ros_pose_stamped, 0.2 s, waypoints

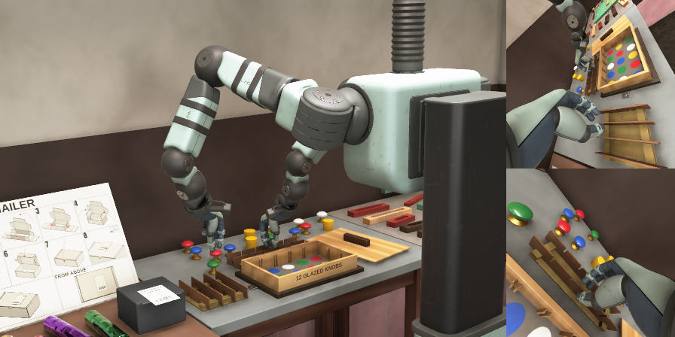R 539 2 831, 0 0 -100, 100 1 0, 13, tips 12 26 105, 20 52 105, 5 52 105, -8 34 55. L 418 257 915, -1 -1 -100, -62 79 0, 13, tips 13 -26 104, 20 -52 105, 5 -52 105, -8 -34 55. Base. Camera -892 1041 1451, 80 -55 -22, -57 -82 -3
right_pose: {position: {x: 0.5391, y: 0.0024, z: 0.8313}, orientation: {x: -0.704, y: -0.710, z: 0.002, w: 0.001}}
right_gripper: {position: 0.0132}
right_thumb: {thumb_x: 0.0122, thumb_y: 0.0264, thumb_z: 0.1049}
right_index: {index_x: 0.0198, index_y: 0.0523, index_z: 0.1052}
right_middle: {middle_x: 0.0051, middle_y: 0.0521, middle_z: 0.1053}
right_ring: {ring_x: -0.0083, ring_y: 0.0337, ring_z: 0.0554}
left_pose: {position: {x: 0.4182, y: 0.2574, z: 0.9154}, orientation: {x: 0.328, y: -0.945, z: 0.003, w: 0.004}}
left_gripper: {position: 0.0132}
left_thumb: {thumb_x: 0.0128, thumb_y: -0.0264, thumb_z: 0.1044}
left_index: {index_x: 0.0198, index_y: -0.0523, index_z: 0.1052}
left_middle: {middle_x: 0.0052, middle_y: -0.0522, middle_z: 0.1053}
left_ring: {ring_x: -0.0082, ring_y: -0.0339, ring_z: 0.0555}
base: {forward: 0.0000, left: 0.0000, turn_left: 0.000}

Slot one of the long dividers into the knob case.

right_pose: {position: {x: 0.5427, y: 0.0017, z: 0.8145}, orientation: {x: -0.704, y: -0.710, z: 0.002, w: 0.000}}
right_thumb: {thumb_x: 0.0123, thumb_y: 0.0265, thumb_z: 0.1049}
right_index: {index_x: 0.0198, index_y: 0.0523, index_z: 0.1056}
right_middle: {middle_x: 0.0051, middle_y: 0.0523, middle_z: 0.1055}
right_ring: {ring_x: -0.0083, ring_y: 0.0337, ring_z: 0.0555}
left_pose: {position: {x: 0.4186, y: 0.2575, z: 0.9151}, orientation: {x: 0.328, y: -0.945, z: 0.002, w: 0.004}}
left_gripper: {position: 0.0129}
left_thumb: {thumb_x: 0.0126, thumb_y: -0.0263, thumb_z: 0.1047}
left_index: {index_x: 0.0198, index_y: -0.0523, index_z: 0.1056}
left_middle: {middle_x: 0.0052, middle_y: -0.0526, middle_z: 0.1055}
left_ring: {ring_x: -0.0083, ring_y: -0.0338, ring_z: 0.0556}
base: {forward: -0.0001, left: -0.0001, turn_left: 0.000}
